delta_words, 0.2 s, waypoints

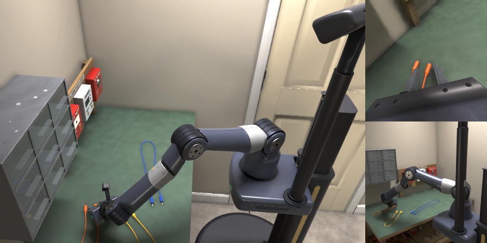R -294 1035 808, -53 62 58, 74 0 67, 38. Base. Camera 1065, 3 60 80, 100 -4 0

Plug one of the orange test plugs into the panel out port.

R left 8 down 16 away 12 B500500500
